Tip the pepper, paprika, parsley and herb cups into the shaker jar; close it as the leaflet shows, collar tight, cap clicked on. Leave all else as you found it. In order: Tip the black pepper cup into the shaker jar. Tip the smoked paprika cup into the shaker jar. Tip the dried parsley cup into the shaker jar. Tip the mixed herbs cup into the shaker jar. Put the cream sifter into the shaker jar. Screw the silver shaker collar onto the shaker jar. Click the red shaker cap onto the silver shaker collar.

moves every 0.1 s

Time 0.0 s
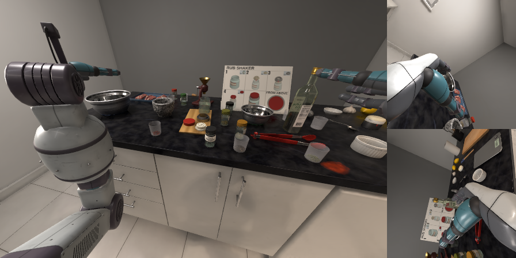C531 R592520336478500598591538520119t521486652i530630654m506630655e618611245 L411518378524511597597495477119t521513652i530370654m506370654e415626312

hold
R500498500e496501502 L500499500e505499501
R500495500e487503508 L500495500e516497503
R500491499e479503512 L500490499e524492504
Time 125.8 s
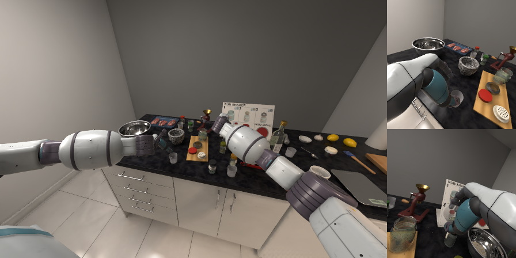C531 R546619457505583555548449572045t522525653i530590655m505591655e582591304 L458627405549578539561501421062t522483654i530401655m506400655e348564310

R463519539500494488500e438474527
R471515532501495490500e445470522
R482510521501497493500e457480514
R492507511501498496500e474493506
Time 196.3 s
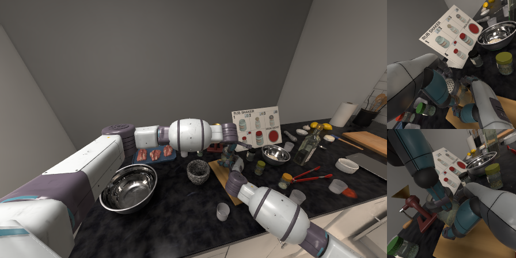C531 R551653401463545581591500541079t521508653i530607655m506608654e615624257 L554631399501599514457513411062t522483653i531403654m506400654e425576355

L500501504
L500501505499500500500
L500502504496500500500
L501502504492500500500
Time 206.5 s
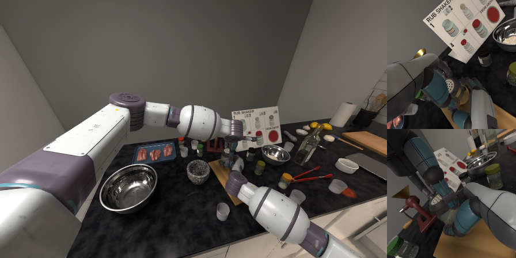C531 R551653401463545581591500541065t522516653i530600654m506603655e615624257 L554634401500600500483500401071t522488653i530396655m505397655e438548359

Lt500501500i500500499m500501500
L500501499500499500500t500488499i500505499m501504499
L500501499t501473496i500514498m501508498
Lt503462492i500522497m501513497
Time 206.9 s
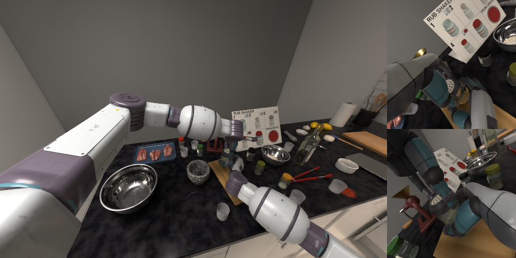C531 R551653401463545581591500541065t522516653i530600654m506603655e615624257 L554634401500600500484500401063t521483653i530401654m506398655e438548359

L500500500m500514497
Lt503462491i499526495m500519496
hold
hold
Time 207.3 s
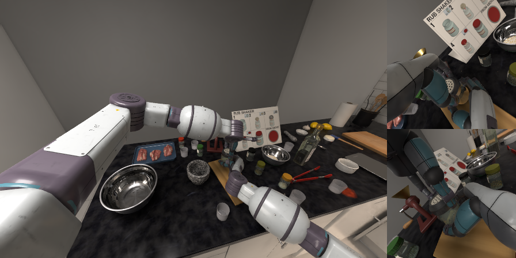C531 R551653401463545581591500541065t522516653i530600654m506603655e615624257 L554634401500600500484500401062t522482653i530402654m505399655e438548359

hold
hold
hold
hold
L499499501t503463491i500524495m501517496
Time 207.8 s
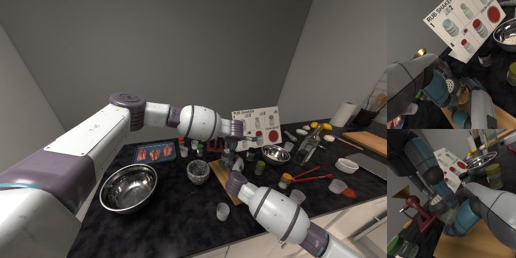C531 R551653401463545581591500541065t522516653i530600654m506603655e615624257 L554634401500600500484500401062t522482653i530402654m505399655e438548359

Le501496500
Rt504539492i499474496
hold
hold
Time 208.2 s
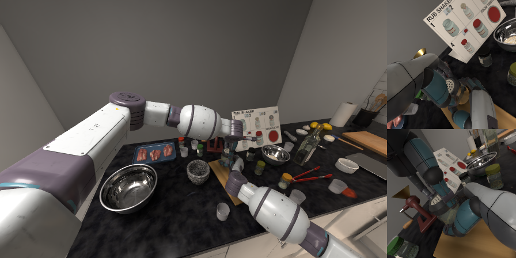C531 R551653401463545581591500541065t522516653i530600654m506602655e615624257 L553634401500600500484500401062t522483653i530402654m506399655e438547359

hold
L500499500500504500500
L500499499500521500500
L499500499500539500500e470496497
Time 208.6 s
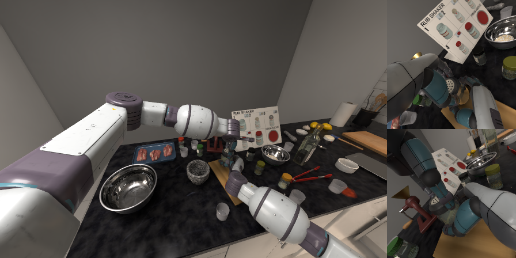C531 R551653401463545581591500541065t523516653i529600654m506602655e614624257 L554634401499600500471500404061t523483653i530402654m505400655e435547359

L498500499500542499500t501463492i499523496e472490497
L498500500500536499500e481487497
L499500500499532499500
L500499500499531499500
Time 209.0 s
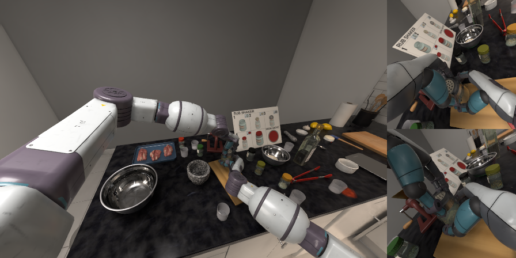C531 R551653402463545581591500541065t523516653i529600654m505602655e615624258 L553635401499600500422499438061t523483653i530403654m505400655e427543358

L499500501500529499500e493501499
L499500501500527498500t500464492i500522496
L500500501500526498500
Rt501539491 L500500501500526499500e497528500
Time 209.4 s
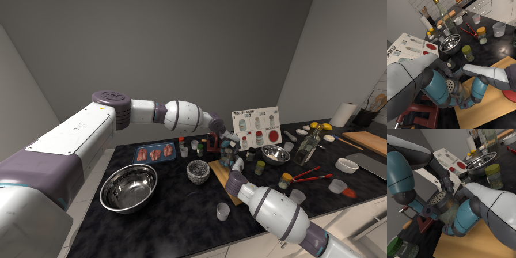C531 R552653402464545581591500541065t523516653i529601654m505602655e615624258 L553635401499600501404499473062t523484653i530403654m505401655e425546358

L500500501499528499500m501515497e500538500
L500500501499531498500i499521497
L500500501499532498500
L500500501500534499500t499464493i499520497
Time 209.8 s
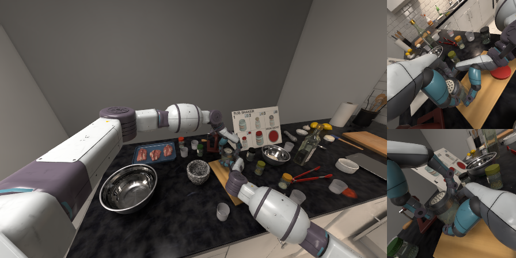C531 R552653401464545581591500541065t523517653i529601655m505602655e615624257 L552634401500600500402500517062t523484653i530403655m506401655e427560358

L501500501500539499500e536518501
L501500501499544499500
L502501501499549500500t499466493i500519497m501514497e562507501
L502502500500553500500
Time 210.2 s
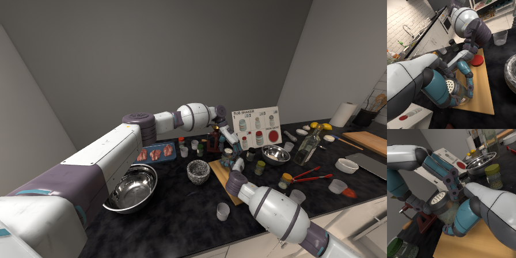C531 R552653401464545581591500541064t523517653i529601655m505602655e615624257 L551634401501600500434500575062t523484653i530403655m506401655e446566358

L503501501500556500500e583497493
L503501501500556501500t499464492i499520496m500514496
Rt500538491 L504501500500555502500t501464493i499521496
L504501499500554502500
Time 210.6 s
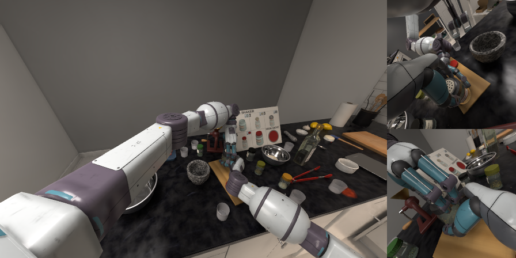C531 R552653401463545581591501541064t523517653i529601655m505603655e615624257 L551635402502600500508500600062t524484653i531403655m506401655e477565354

L504501499500554502500e560490480
L504501499501554502500e540484486
L504501499500538502500t498463492i499522496e521487491
L503501498500516502500e510495496
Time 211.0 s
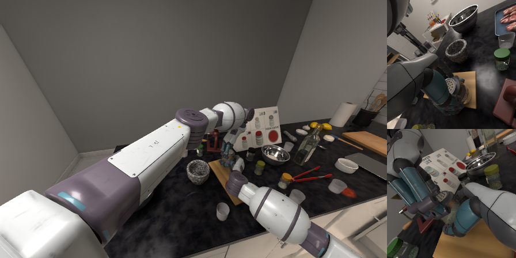C531 R552652401463545581591500541064t523517653i529601655m505603655e615624257 L551635403501600500564500577061t526484653i531403655m506401655e493560348

Rt499538491m502483496 L502501499500504501500
L502501499
hold
L500500500500500500500
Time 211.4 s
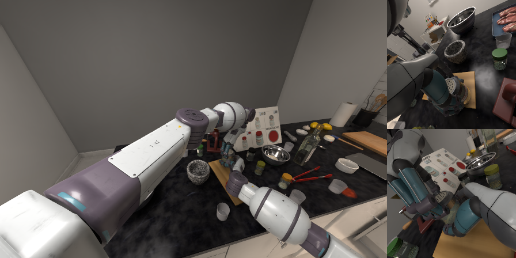C531 R552653401463545581591501541064t522517653i529601655m506603655e615624257 L551635403500600500566500575061t526484653i531403655m506401655e493559348

hold
hold
L502500499
hold
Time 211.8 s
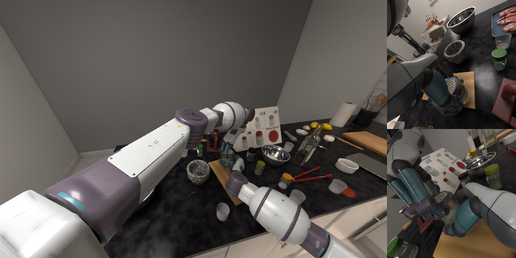C531 R552653401463545581591501541064t522517653i529601655m506603655e615624257 L551635403500600500566500575061t525484653i530403655m506401655e493559348

L500500500500500500500
hold
hold
hold
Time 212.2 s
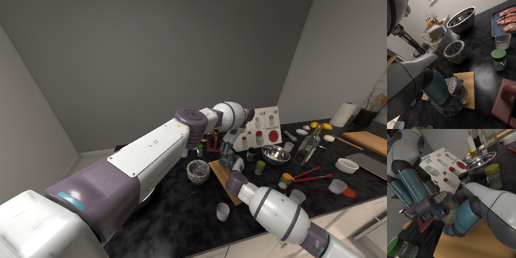C531 R552653401463545581591501541064t522517653i530601655m506603655e615624257 L551635403500600501566500575061t524484653i530403655m506401655e493559348

hold
L500500500
L500500500
hold
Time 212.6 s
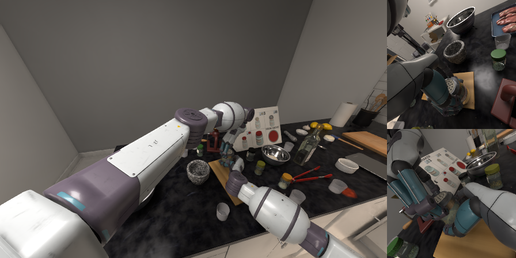C531 R551653401463545581591501541064t522517653i530601655m506603655e615624257 L550635403500600501566500575061t524484653i530403655m506401655e492559348

hold
Lt499468494i499519497m500512498
Lt499487499i500508499m500505499
Lt500501500i501500500m501500500
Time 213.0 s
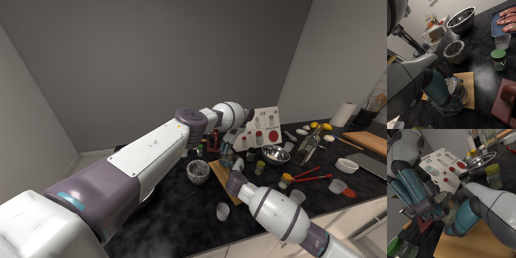C531 R551653401463545581591501541065t522517653i530601655m506603655e615624257 L550635403500600501566500575063t524484653i530402655m505400655e492559348

Li500499500m500499500
hold
Lt499500500i499500500m500499500
Lt499502500i500499500m500498500
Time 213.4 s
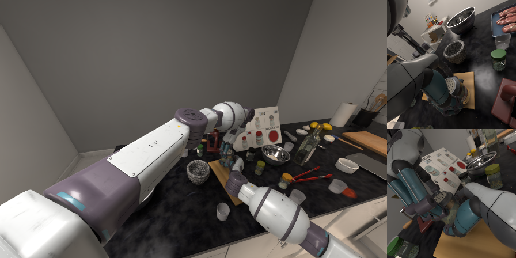C531 R551653401463545581591501541065t521517653i530601655m506603655e615624257 L551635403500600501566500575067t525486653i530400655m506398655e493559348

Lt499506500i500495500m500494500
Lt498509500i499491500m500491500
Li499489500
Lt498504500i499494500m500496500
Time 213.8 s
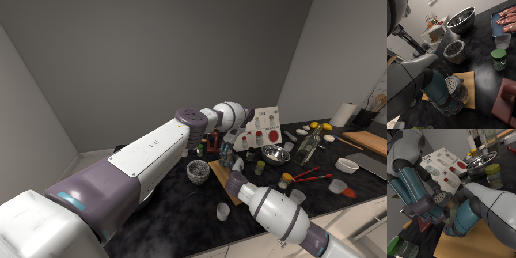C531 R551653401463545581591500541065t521517653i530600655m507603655e615624257 L551635403500600500566500575084t523494653i530390655m506390655e493559348

Lm500500499
Lt499499500i500501500
hold
Rt502538492m500483497 L500500500500498500500
L502500498499482500500
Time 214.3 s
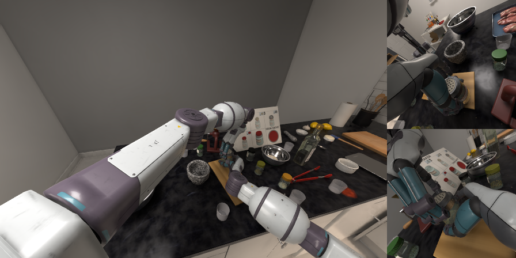C531 R551653401463545581591500541065t521517653i530600655m506603655e615624257 L551635403500600500563500578084t522494653i530390655m506390654e493559348

L504501496499460500500
L503501496500448500500e468504513
L499500498500445500500e444499520
L497498499500444499500
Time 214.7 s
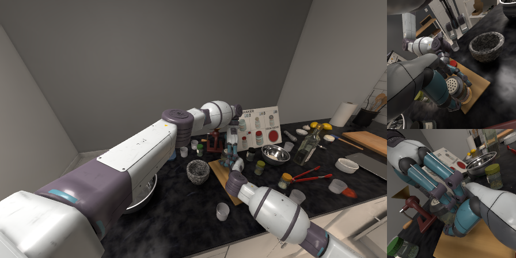C531 R551653401463545581591500541065t521516653i530600655m506602655e615624257 L552635402498600501503499600083t522494653i530390655m506390654e481561352

L498499499499444498500e419502519
L499499499499445497500
L501499499500446497500e420496508
L501499499500448498500
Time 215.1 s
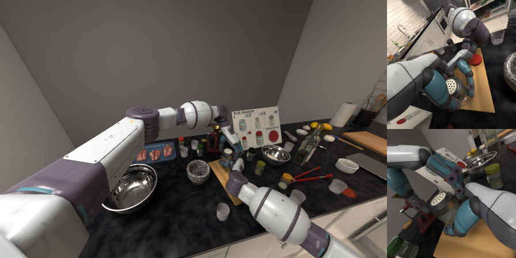C531 R551653401463545581591501541065t521516653i530600655m506603655e615624257 L552635401498600501423498564083t522494653i530390655m506391654e450560359

L501499499500453497500m499499501e442487499
Rt503539491m500484496 L501500498500457497500
L501499499500462497500e465477498
L501501499500469498500
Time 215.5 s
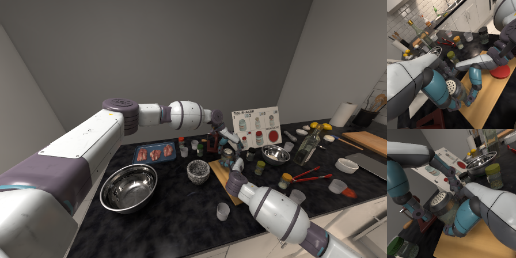C531 R551653402463545581591501541065t521516653i529600655m506602655e615624257 L553635401499600500401499514082t522494653i530392655m505390655e431553359

L501500500501473499500
L501500500501474499500i500497500
L500500500501475499500e502461498
L500500500501477499500i500500499
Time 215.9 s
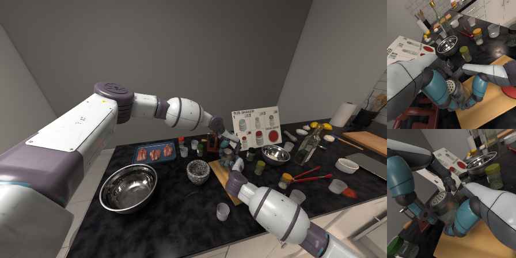C531 R551653401463545581591500541065t521516653i529600655m506602654e615624257 L553635401500600500404500471083t522494653i530390655m505390655e428539358

L501498500501478500500i500501500
L501500499500479501500e509480498
L501500500500479501500e500500500
L500502501501479500500e495515502
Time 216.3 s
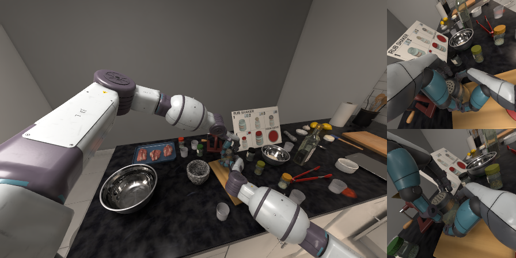C531 R551653401463545581591500541065t521516653i529600655m506602654e615624258 L553635401500600499418499443083t522494653i530391655m505390655e431531358

L499501501501475500500e493526503
L500499502501467500500e495541503
L500500501501460500500e507537503
L500500501501468500500
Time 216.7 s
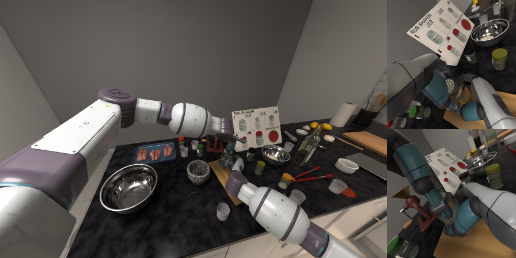C531 R551653401463545581591500541065t521516653i529600655m506602654e615624257 L553635401501600500455500411083t522494653i530391655m505390655e430544359

L502499500501485501500
hold
hold
hold
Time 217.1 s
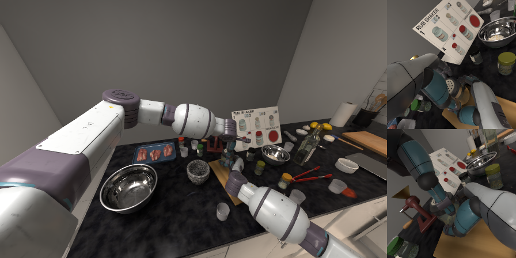C531 R551653402463545581591500541065t521516653i529600655m506602654e615624258 L553635401500600500461500408083t522494653i530391655m505390655e433545359

hold
hold
Lt500498500i500501500m500503500
Lt500494500i500505500m500506500
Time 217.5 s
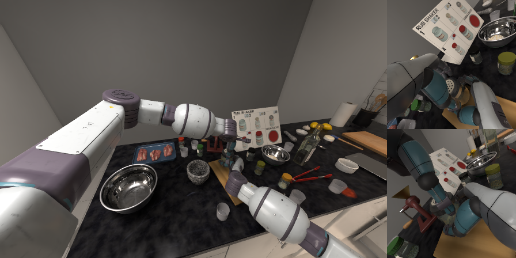C531 R551653402463545581591500541065t521516653i529600655m506602654e615624258 L553635401500600500461500408081t522493653i530391655m505392655e433545359

Lt500491500i500508500m500509500
Lt500489500i500510500m500511500
Lt500490500i500511500m500511500
Lt500499500i500501500m500501500
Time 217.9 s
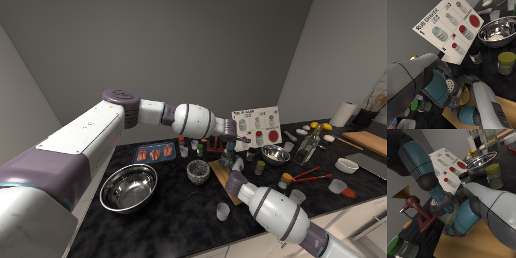C531 R551653401463545581591500541065t521516653i529600655m506602654e615624258 L554635401500600500461500408065t522486654i530402655m505400655e433545359

Lt500484498i500508499m501505498
Lt502469495i500516497m501510497
Lt502461492i500522496m501514497
Lt502463492m500514497
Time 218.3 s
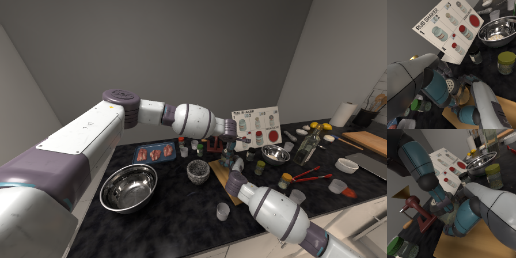C531 R551653402463545581591500541065t521516653i529600655m506602654e615624258 L553635401500600500461500408062t522483653i531403655m506400655e433545359

Lt502460491i499525495m500518496
hold
Lm501518496
Li499524495
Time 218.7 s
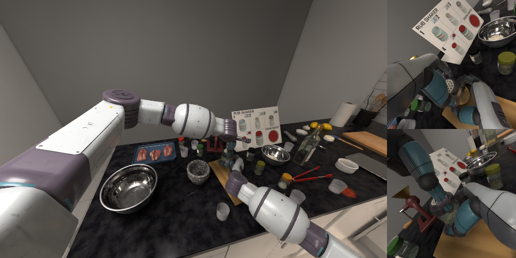C531 R551653402463545581591500541065t521516653i529600655m506602654e615624258 L553635401500600500461500408061t522483653i530403655m505400655e433545359

hold
L499500500500510500500t502461491i499523496
L499500500500526500500e483496498
L499500499500536500500e483489498
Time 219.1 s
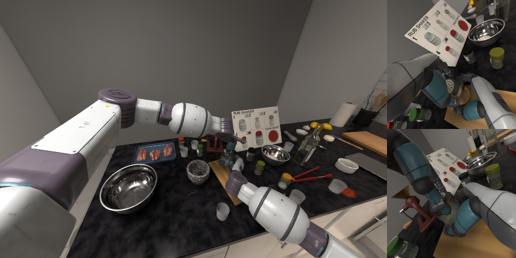C531 R551653402463545581591500541065t522516653i529600655m506602654e615624258 L553635401499600500445500416061t522484653i530403655m505401655e430545359

L498501500500534499500t501462492i499521496m501516497
L499501500499529499500e491495498
L499500501499527499500t501464492m501515497
L500500501500527499500i499520497
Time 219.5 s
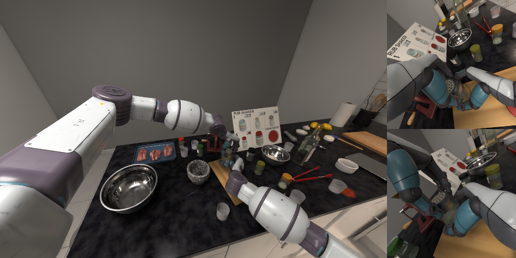C531 R551653402463545581591500541065t522516653i529600655m505602654e615624258 L553635401499600501412500453061t523484653i530404655m505401655e426542358

L500501500500526499500t501465493
L500500500499526499500t500465493i499519497m501514497e495530500
L500501501499526499500e496543500
L500501501499527499500t499466494i500518497e501550498
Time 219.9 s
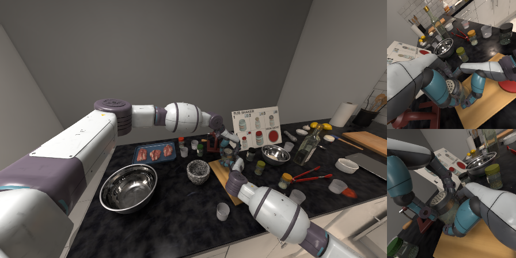C531 R551653401463545581591500541064t522517653i529601655m505602654e615624258 L553635401499600501401500484062t523484653i530404655m505401655e425553358

L500500501500532499500t499467494m501513497e511554497
L500500501500536499500e523554496
L500502501499540500500e537547496
L500501501499545500500t499466493
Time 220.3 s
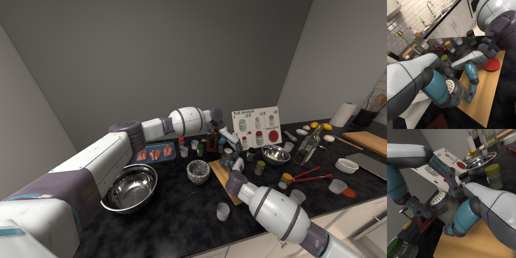C531 R552653401463545581591500541064t523517653i529601655m505602654e615624257 L552635401500600501409500542062t523484653i531404655m505401655e433574356

L501502500499549500500t499464492i499519496m501514496
L502501501500551500500t499463492i499520496
L502501500499542500500t499462492m501515497
L503501499499522501500t499461492i499521496
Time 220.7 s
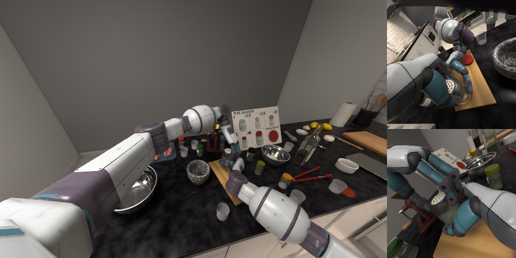C531 R552653401463545581591501541064t523517653i529601655m505602654e615624257 L551635401501600500452501588061t523484653i531404655m506401655e456575356

Rt500538492m501484497
hold
Lt499462492i498520496
hold
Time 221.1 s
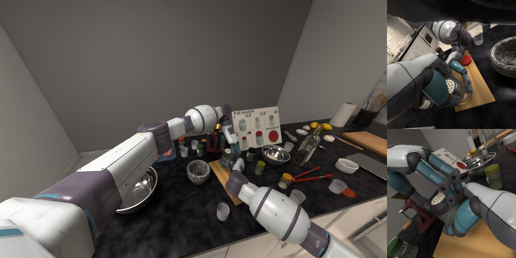C531 R552653401463545581591500541064t523517653i529601655m506603654e615624257 L552635401500600500453500588061t523484653i531404655m506401655e460574356

L503500500499505500500t498463492
L502500500500512500500
L503501500500516500500e525492498
L503501500500518500500
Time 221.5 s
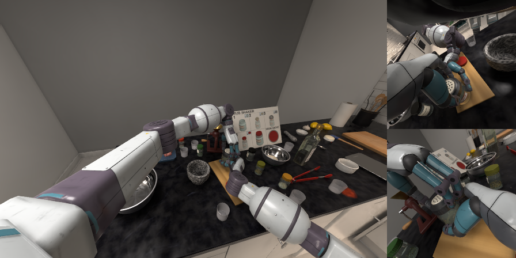C531 R552653401463545581591501541064t523517653i529601655m505603655e615624257 L551635402500600500469500595061t523484653i530404655m506401655e465572355

Rt499538492 L503501500499518500500
L503501499499518500500
L503501499500518500500
L503500499500517500500
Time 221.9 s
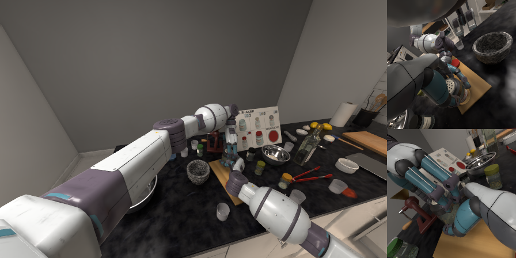C531 R552652401463545581591501541064t522517653i529601655m505603655e615624257 L551635402501600500494500600061t523484653i530404655m506401655e475570353

L503500499500517500500
L503501499499518500500t497464492i499519496m501514496
L503501499499518501500
L503501499500518501500
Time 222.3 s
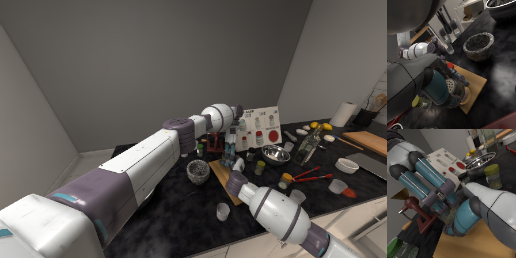C531 R552652401464545581591501540064t522517653i529601655m505603655e615624257 L551635402500600500518500598061t525484653i530403654m505401655e484568351

L503500498500514500500
R500500500500500500500 L500500500500498500500
Lt492464492i500521496
hold
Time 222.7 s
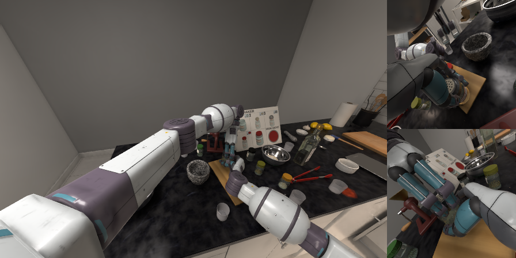C531 R552652401465545582592501539065t522517653i529601655m506603654e615624257 L551635402500600500518499598061t524483653i530403654m505400655e485568350

hold
hold
hold
L500500499499509500500
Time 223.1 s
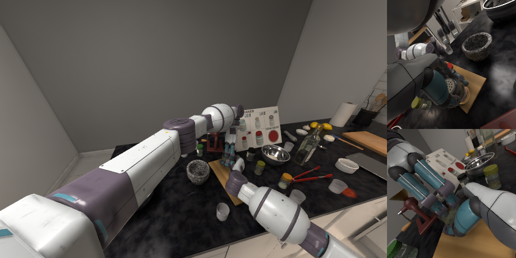C531 R552652401464545582592501539065t522517653i529600655m505602654e615624257 L551635402500600500520500598061t524483653i530403654m505400655e485568350

L500500500499516500500e515491495
L502500499500519500500e516486496
Rt498539491i501474496 L501500499500518500500t492464492m502516497e514486496
L500499499500513500500
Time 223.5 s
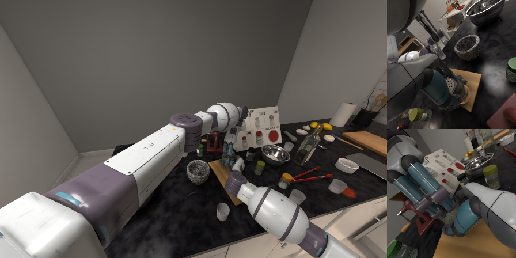C531 R552652401465545582592501538063t523517653i529599655m505602654e614625258 L551635403501600500541500591061t525483653i530403654m504400655e490564349

hold
L499500501t492466492m503517496
hold
hold
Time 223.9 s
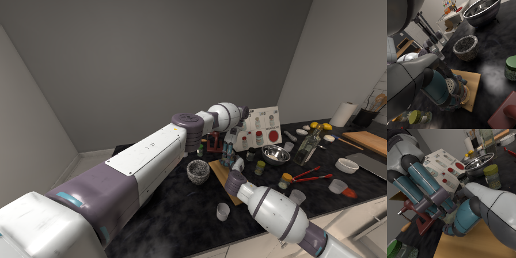C531 R552652401465545582592501538062t523517653i530598655m505601654e614624258 L551635402501600500543500590061t524483653i530403654m505400655e491563349

L500500500t491467493i499520497
hold
hold
hold
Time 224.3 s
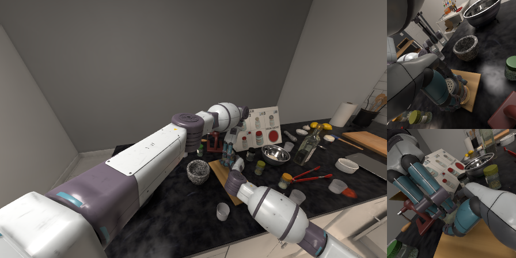C531 R552652402465545582592501538062t523517653i530598655m505601654e614624258 L551635402501600500543500590061t524483653i530403655m505400655e491563349

Lt490467492m503516496
Rt497534493i500479497m501486498 Lt496471495i500517497m502515497
Rt498516498i500490499m501494499 Lt495486498i500508499m501507499
Rt500499500i499500500m500499500 Lt500501500i499500500m500501500
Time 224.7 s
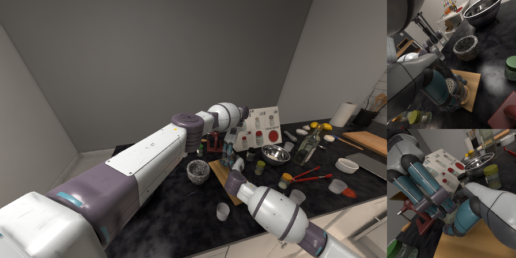C531 R552652402465545582592501538063t523517653i531599655m506602654e614624258 L551635402501600500543500590062t525483653i531403655m504400655e491563349

Ri500501500m500501500 Li500499500m500499500
Lt499501500
Rt499500500i501500500m500501500 Li500499500m500499500
Rt500499500i500501500m500501500 Lt499501500i500499500m500498500
